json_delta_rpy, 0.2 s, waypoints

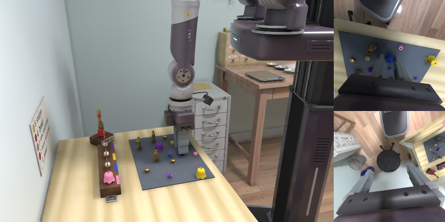R 321 -138 330, 0 0 -100, 0 100 0, 94. L 315 261 27, 0 0 -100, -34 94 0, 29. Base. Camera 285 980 431, 9 -92 -37, -100 -9 -2

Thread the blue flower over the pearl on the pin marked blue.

{"right": {"position": {"x": 0.1, "y": 0.8, "z": 0.1}, "rotation": {"roll": 0.0, "pitch": -0.1, "yaw": 0.0}}, "left": {"position": {"x": 0.2, "y": 0.1, "z": 0.1}, "rotation": {"roll": 0.1, "pitch": 0.0, "yaw": 0.2}, "grip": 0.23}, "base": {"forward": -0.2, "left": 0.0, "turn_left": 0.0}}
